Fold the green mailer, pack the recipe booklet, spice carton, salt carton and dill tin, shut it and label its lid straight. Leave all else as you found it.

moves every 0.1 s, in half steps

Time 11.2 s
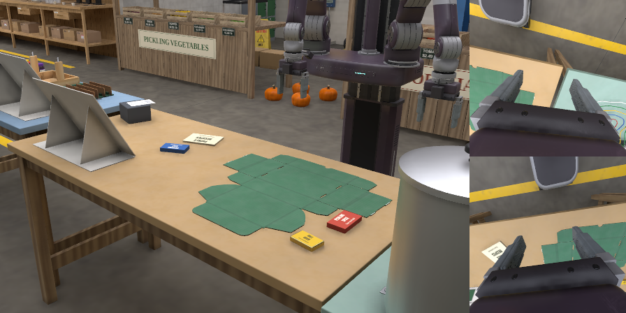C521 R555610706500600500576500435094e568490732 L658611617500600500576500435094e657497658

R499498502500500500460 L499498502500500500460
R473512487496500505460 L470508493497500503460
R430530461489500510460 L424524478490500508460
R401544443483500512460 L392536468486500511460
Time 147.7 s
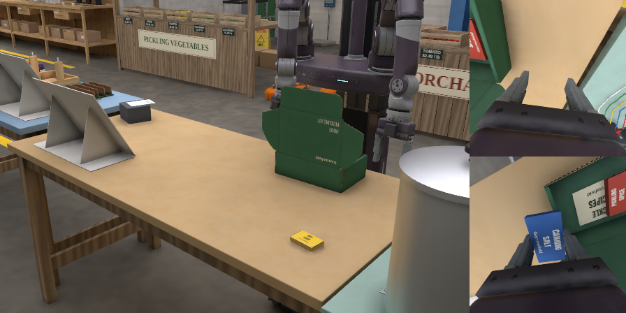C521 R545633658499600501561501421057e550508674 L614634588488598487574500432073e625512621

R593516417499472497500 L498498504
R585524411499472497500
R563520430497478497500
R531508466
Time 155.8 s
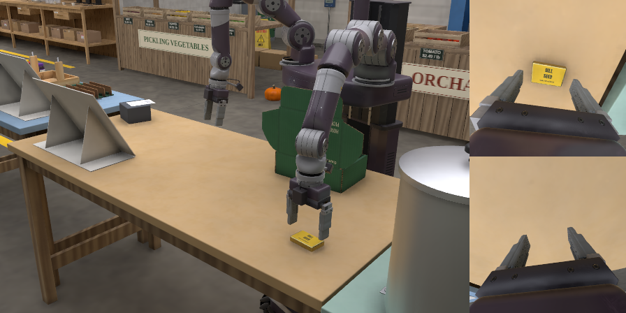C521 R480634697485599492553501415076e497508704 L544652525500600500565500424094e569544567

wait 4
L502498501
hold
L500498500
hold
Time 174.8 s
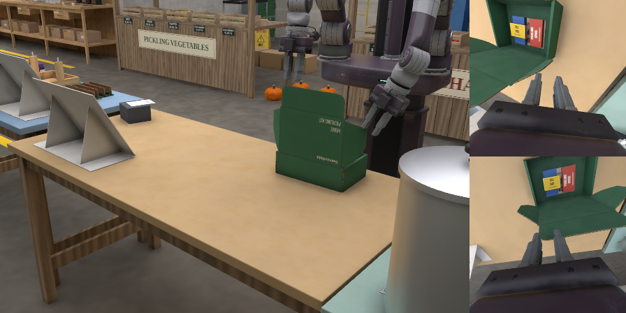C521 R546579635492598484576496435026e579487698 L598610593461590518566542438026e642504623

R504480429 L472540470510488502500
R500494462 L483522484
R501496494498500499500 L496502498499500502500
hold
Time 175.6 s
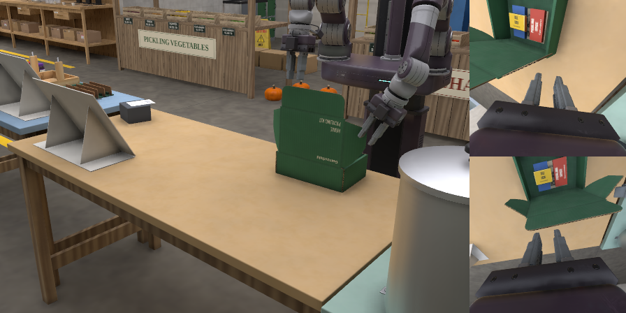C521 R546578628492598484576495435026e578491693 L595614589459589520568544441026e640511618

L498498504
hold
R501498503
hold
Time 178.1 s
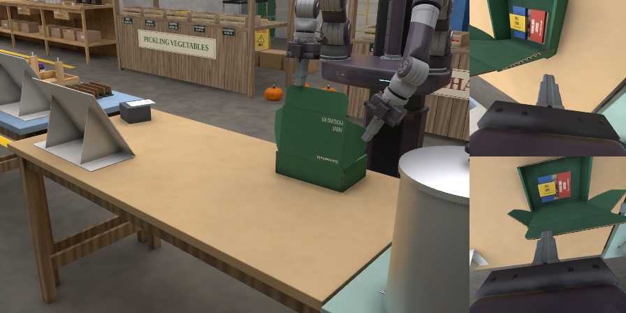C521 R553585636493599487577497436000e580489694 L595614590459589520567544441000e640511618

R528550535
R522560530
R518560524
R515554520
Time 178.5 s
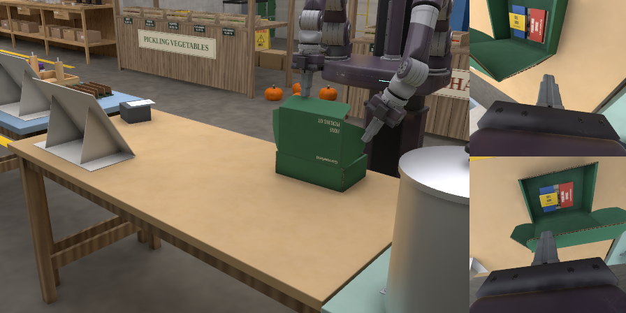C521 R558596641495599488577497436000e581490694 L594614589459589520568544441000e640511618

R508552512
R500552504
R492552494
R490542493
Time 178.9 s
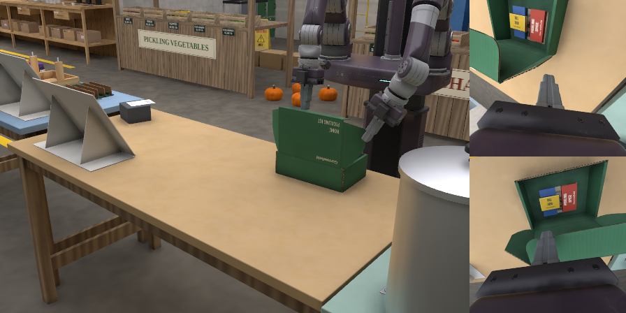C521 R557607641495599488577497436000e578495688 L595614589459589520568544441000e640511618

R511504518
R528466548498500499500
R511462567494500493500
R474480570491500487500
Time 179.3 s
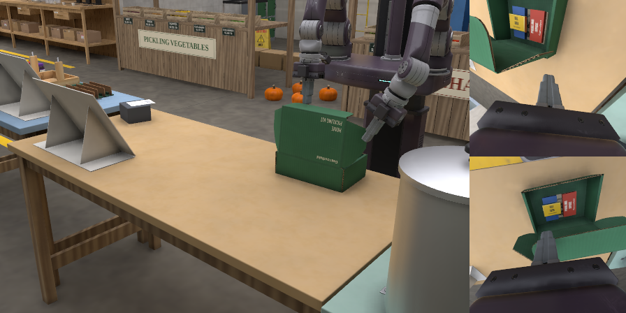C521 R560602650498599485577492437000e579490694 L595614589459589520567544441000e640511618

R442496564486500483500
R425506553484500482500
R417514537483500479500
R416520521483500479500
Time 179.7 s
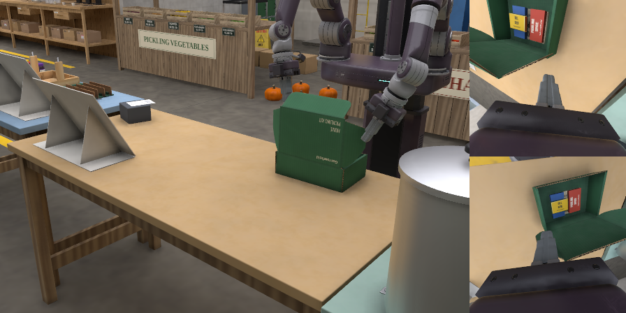C521 R543604660513596474574473438000e566491702 L594614589459589520568544441000e640511618

R415524503482500481500
R420530487482500481500
R433540465487500485500
R450544451493500492500
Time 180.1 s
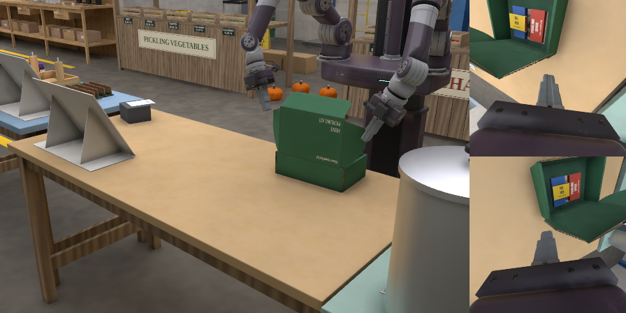C521 R527612655526590464569457442000e549504701 L594614590459589519568544441000e640511618

R475528464496500498500
R493508486
hold
hold
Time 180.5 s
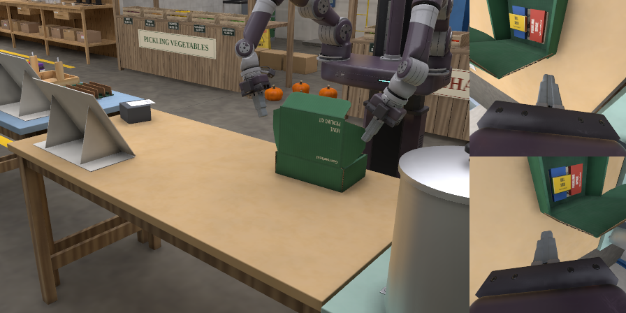C521 R525615652526589463569456443000e545509699 L595614589459589520568544441000e640511618

hold
hold
R502498501
hold
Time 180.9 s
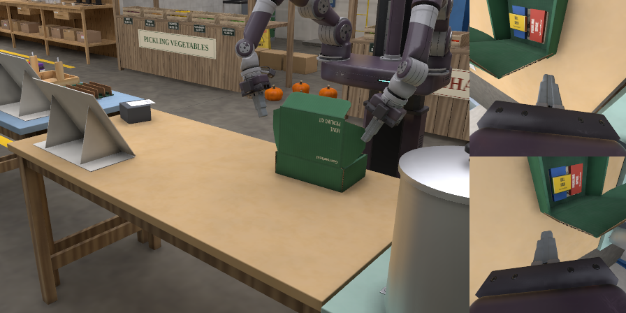C521 R525614651526589463569456442000e546509698 L594614589459589520568544441000e640511618

hold
hold
hold
R526494477501504503500 L482494529496492498500
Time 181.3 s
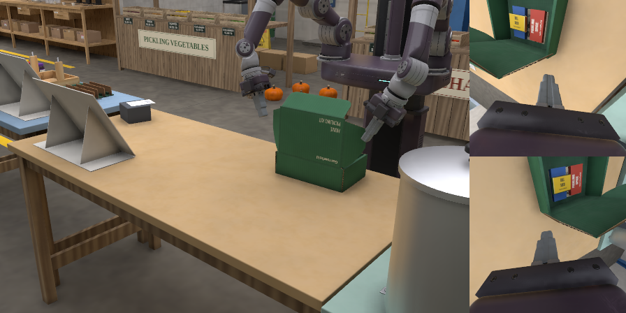C521 R525614651525589463569457442000e546509698 L594614590459589519568544441000e640511618

R551490455502506505500 L465490557494486495500
R556488455503504508500 L462488558494490495500
R547488464504502506500 L465488543495496496500
R537492473503502503500 L469490530497498497500
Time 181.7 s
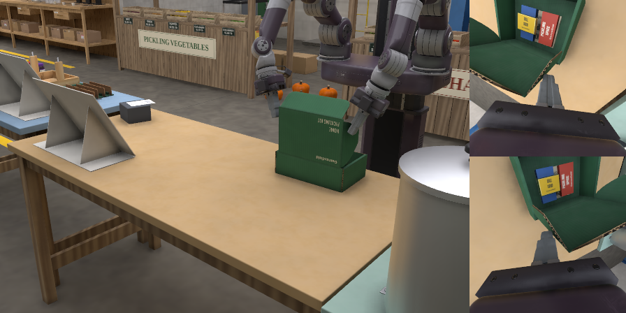C521 R536612642520592465569462439000e554505693 L586612601462592512573538444000e635505627

R525494479 L475494521
R516496490 L485496513
hold
R510498498499498497500
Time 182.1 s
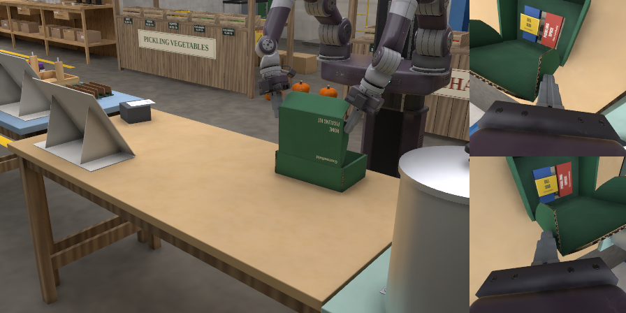C521 R537612640518592465569463438000e556504692 L584612602463592511575537445000e633504629

hold
R508498497
R511498501 L498498510
R522504515 L511504525
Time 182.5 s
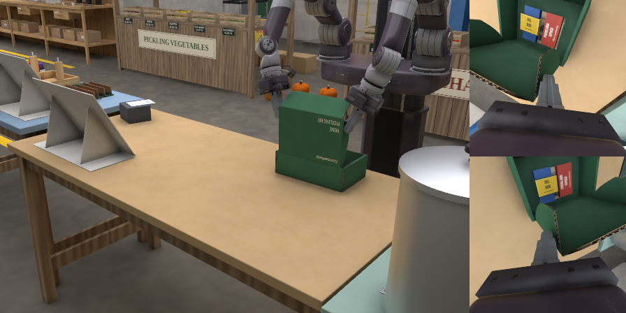C521 R538612641518592466569463438000e557504692 L584612602462592511575537445000e633504629

R537510530496500498500 L525510542501504503500
R544514538493500501500 L529516551497506507500
R546524539489498506500 L531526552492504512500
R545534536485496509500 L530536549490504513500
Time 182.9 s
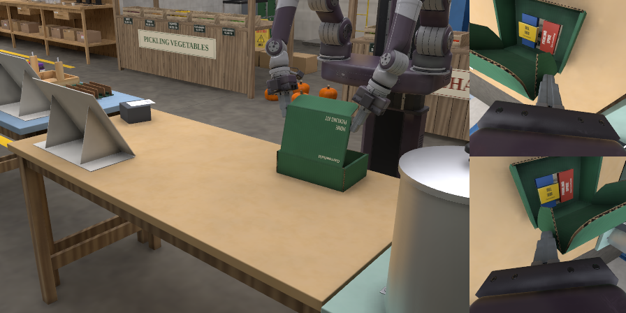C521 R545615649513590459571463440000e559501695 L591615611457590506572538442000e637503633

R540542534482498510500 L527544546487504514500
R536548528482498511500 L523550537484502515500
R531552523483498514500 L521550532484502517500
R529554524483498514500 L521550527481502518500
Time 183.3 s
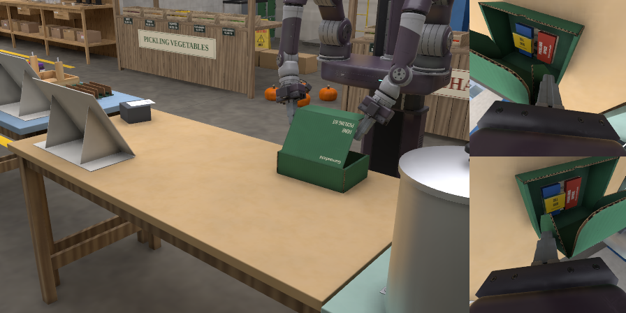C521 R552624656505585447575462445000e560507697 L596625619448585495567538437000e644511642

R523552526482498516500e486558496 L521550525481502518500e521556525
R517552525481500518500 L518552524481502518500
R510550522484500517500 L516552512482500516500
R492528523489500510500e494542523 L523524493487500509500e498526475
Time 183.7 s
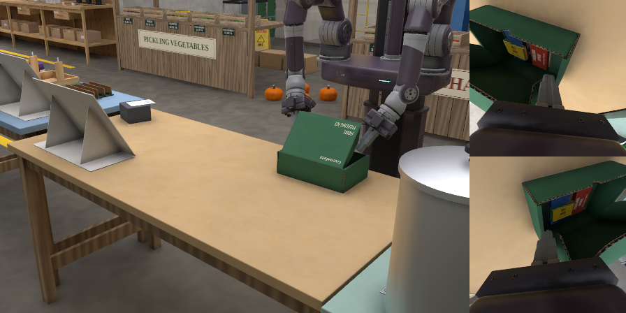C521 R555634660497578438579463450000e557520697 L599635622439578486563537432000e648524646

R471500529e492508545 L533492471495500502500e502488457
R451478535503500497500 L541472453504500495500
R442468539510500493500 L547466447510500493500
R459478527509500495500 L534478465507500494500
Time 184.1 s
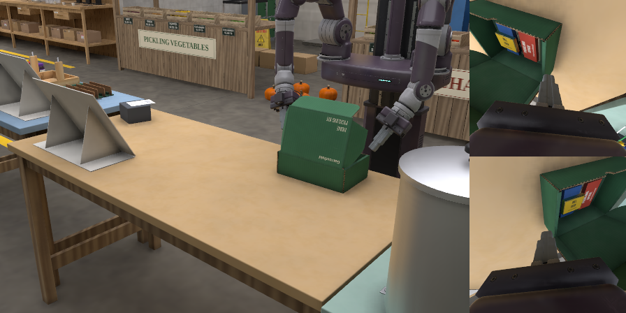C521 R544631667498579439578463450000e553517707 L609630613440579488563537432000e651519637

R484492510 L513490486
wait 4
R502498501
hold
L503498503
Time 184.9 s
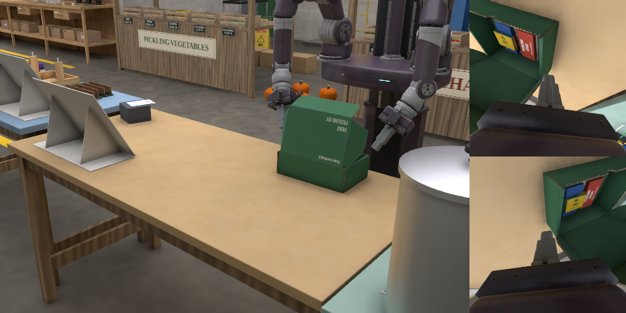C521 R544630667499580440578463449000e553516708 L609630612441580488564537432000e652517636

hold
hold
hold
R497468492512502488500 L499470484511502490500
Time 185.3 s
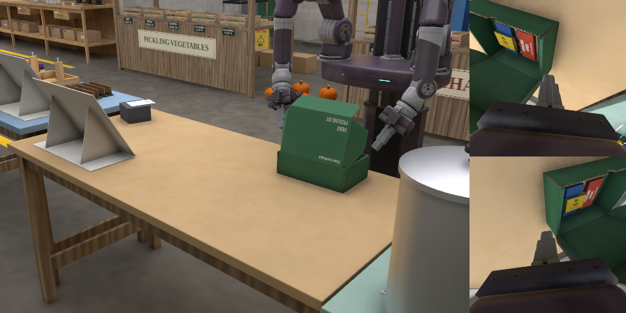C521 R544630667499580440578463449000e553516708 L609630612441580488564537432000e652517636

R493438481523502478500 L495440469524502480500
R485434466527502475500 L481434460529502476500
R478444452526502477500 L463444461529502476500
R477456439523500480500 L445456466525502479500
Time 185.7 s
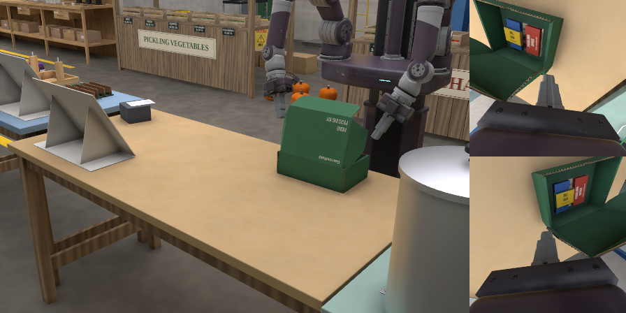C521 R541618661512589455571461441000e554502702 L605617605454589505569539439000e646504628

R485468432517500482500 L434468476521500483500
R508480440512500488500 L438480500511500490500
R528486453506500496500 L449488520503500495500
R534490469502500501500 L465492528
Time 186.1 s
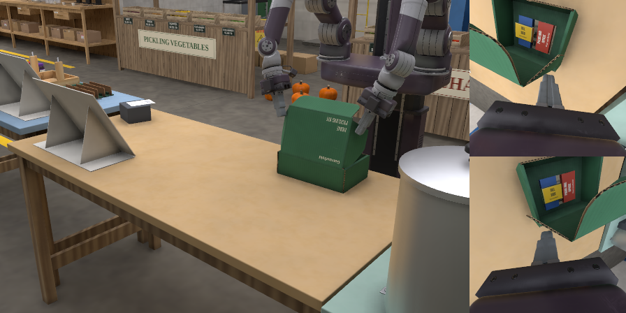C521 R541613647519592465568461437000e557502695 L592613603463592514572538442000e637503627

R529494480 L476494524
R517496488 L487496514
hold
L491498509
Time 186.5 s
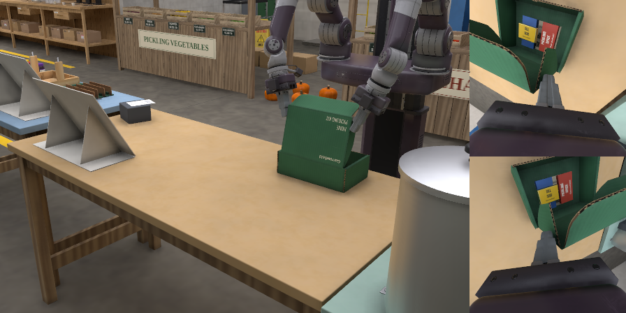C521 R543613645518592466568463436000e559501693 L590612605463592512573537443000e635502629

hold
hold
hold
hold
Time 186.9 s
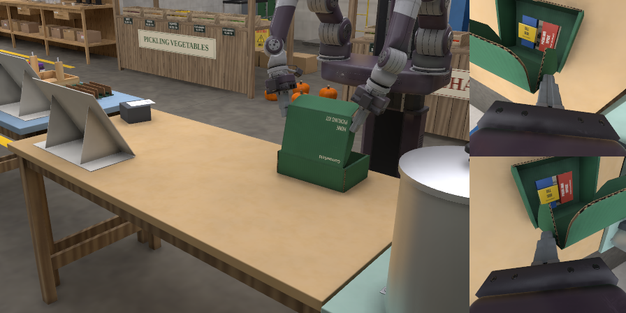C521 R543613645517592466568463436000e559501693 L589612605463592512573537443000e635502629

hold
hold
hold
hold
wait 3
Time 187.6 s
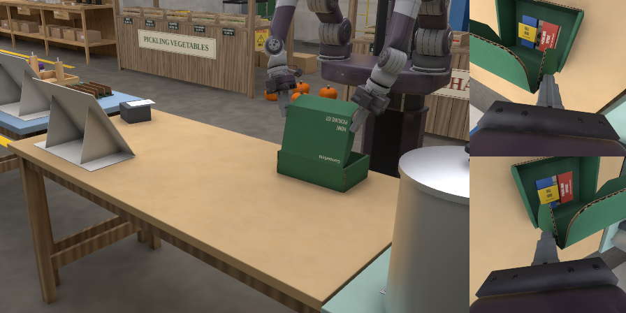C521 R543613645517592466568463436000e559501693 L589612605463592512573537443000e635502629

hold
hold
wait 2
R521506507493498501500 L505506522498502508500
R532514521487498505500 L517514534492502512500
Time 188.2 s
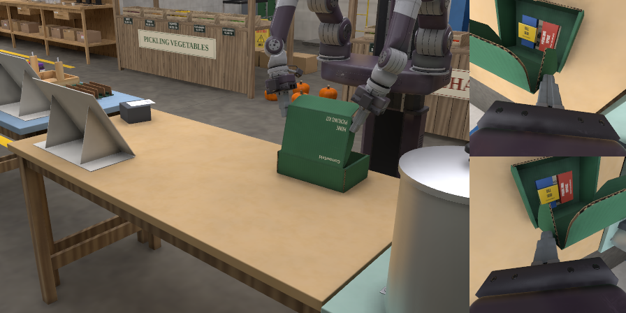C521 R544613646516592464568464437000e559501694 L590613606462592511573537442000e635502630

R539520531483498508500 L525520542489502515500
R539528531482498510500 L526526545488502516500
R538534528482498511500 L522534543488504516500
R534538527482498511500e505520504 L521538540486504516500e521536525
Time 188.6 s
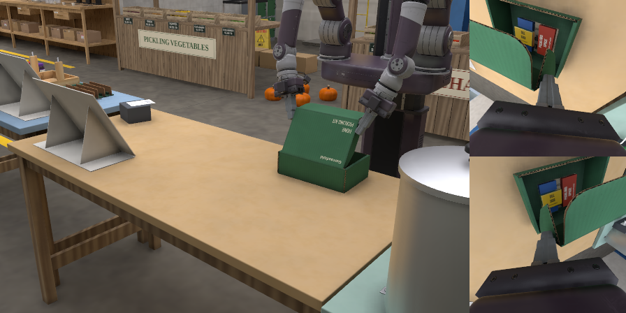C521 R550618653508588454572463441000e562502697 L596618613453588501569537438000e641504635

R531542523482498511500 L518542537486502516500
R528546520483498512500 L515546534486502516500
R526550516483496514500 L512548527485504517500
R522552515483496514500 L511550525484504517500
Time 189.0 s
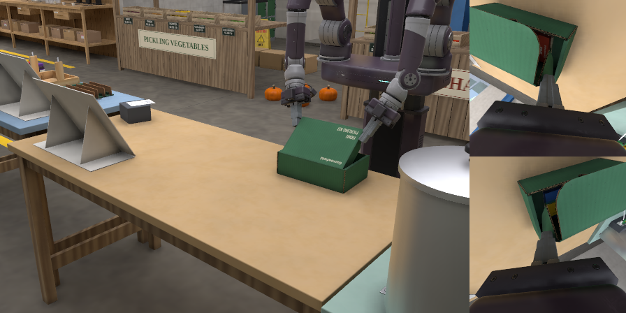C521 R555627659499582443576463446000e561511698 L601627619444582490565537434000e646514641

R519552511483498514500 L507552523484504517500
R513548510484498510500 L508548517487502514500
R495522515 L514520498
R472492522502498496500 L524490476503504497500
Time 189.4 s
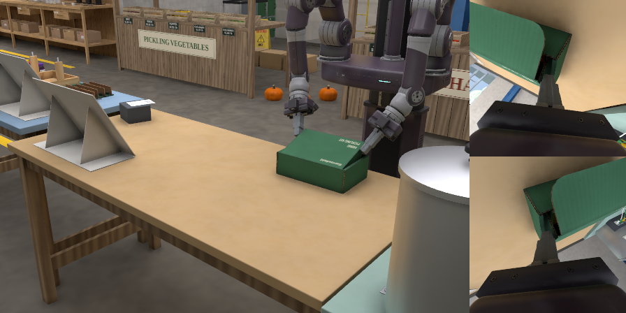C521 R556636661493575435579464450000e558523697 L603635620437576483562536430000e648524642

R452472533510498492500e505464571 L539472458510502492500e512460440
R443468538513498491500e519474555 L545468450511500490500e517456440
R461478528509500495500e492474536 L533480467507500494500e514476474
R485490513 L513492486
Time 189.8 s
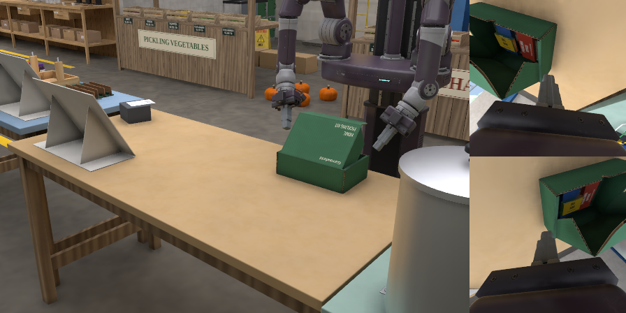C521 R546630667498580439578463449000e557516709 L611630611441580488563537432000e652517633

hold
hold
hold
hold
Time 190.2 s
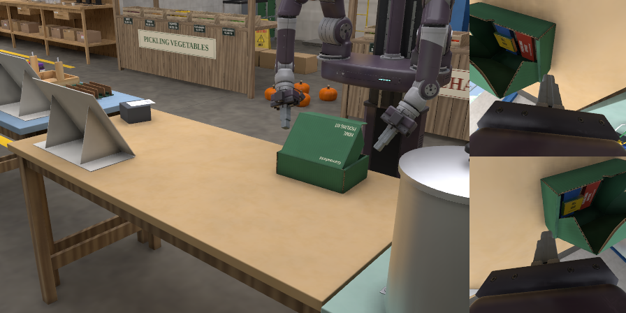C521 R546630668498580440577463448000e556516709 L611630611441580489563537432000e652517633

R501498503 L504498502
R501498503
R501498503
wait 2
R518472513516504494540 L496500500505500494500
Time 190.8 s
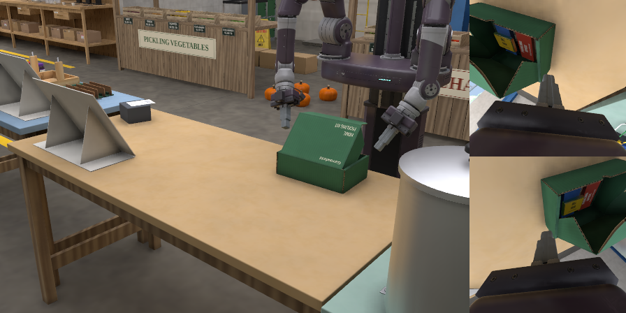C521 R546630668498580440577463448000e556516709 L611630611441580489563537432000e652517633

R535446525530506487540 L487500499511500490500
R541434530534506487528 L484498497515500487500
R540436527535506492500 L484498497515500487500
R542438519531504499500 L483498499512500488500
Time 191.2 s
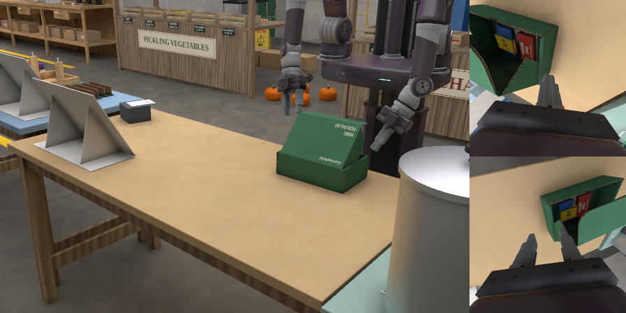C521 R554618673501592460572471437046e566498708 L608630610448586497567538436000e647514630

R545444508525498507500 L483500499512502488500
R543456493515474516500 L483502499515502487500
R539472478510448522500 L483504499515500487500
R537486467506434525500 L477510498512502488500
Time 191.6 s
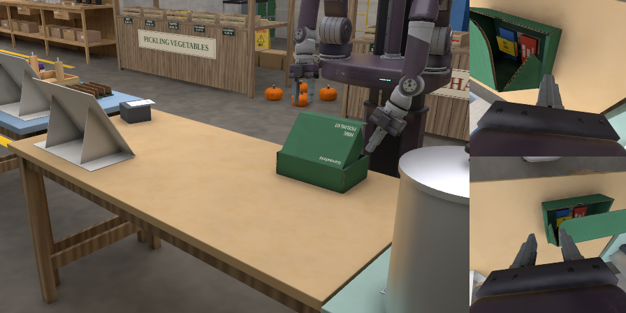C521 R562608672496596472585488448046e578488708 L604631610457590506570538439000e640513625

R536492459506430525500 L468518498511504490500
R538494456509430524500 L463526498510504492500
R537496453509430524500 L468530498510504492500
R538496451508430526500 L480520500
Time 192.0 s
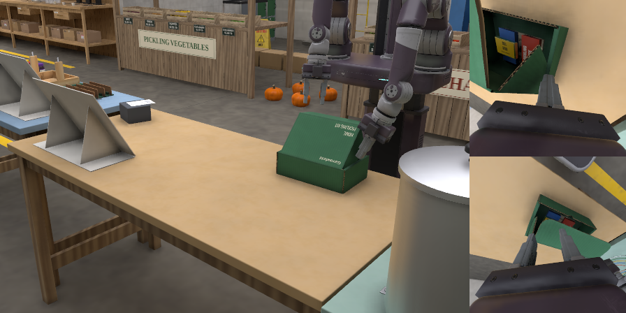C521 R569607663492597475600508498046e585488701 L596636609464592515571537440000e632518620

R536494451504432528500
R535492452501434536500 L501496503500500500500
R533492452497434545500
R532492449497436549500e550522492
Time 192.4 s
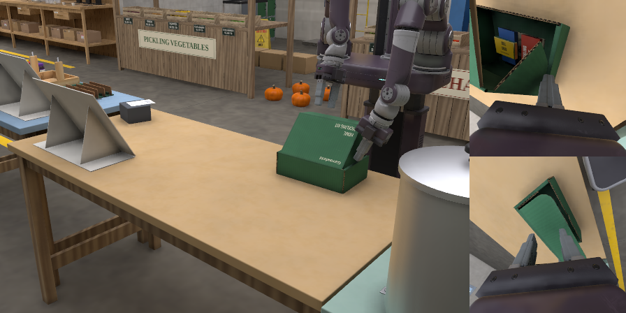C521 R577606652479593470582533547046e593489697 L596637609465592517571538440000e631519620

R530492450498442547500
R519494469499464530500
hold
R499498502499498502500
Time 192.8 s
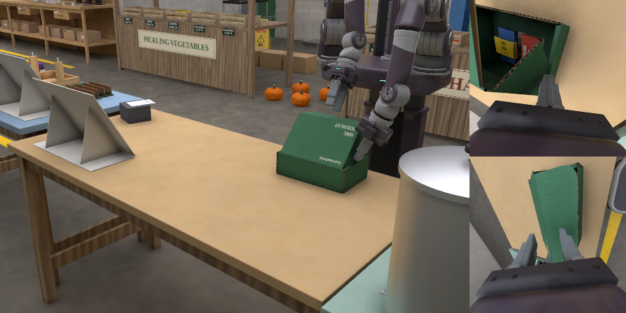C521 R581606644468587462556550566046e600492694 L596637609465592516571538440000e631519620

hold
R501498503
hold
L501504503
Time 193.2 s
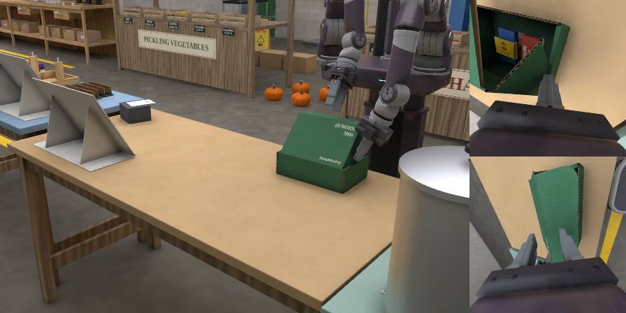C521 R581605644467587462556550566046e600492694 L596637609465592516571538440000e631519620

L501512503
L501516503
L501514503
R499510502 L501512503
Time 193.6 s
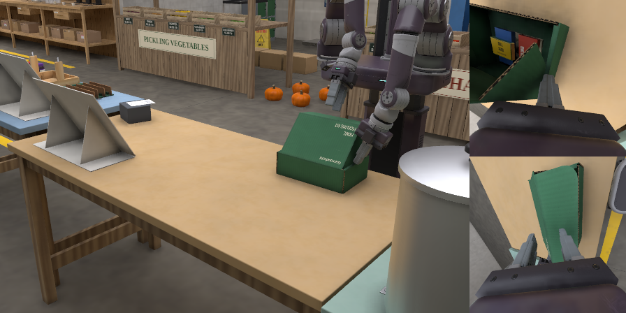C521 R581605644468587462556550566046e600492694 L596640609465592517571538440000e630522619

R499532502 L501512503
R497546501 L499512502
R497548501 L500514500
R496546498 L500516500
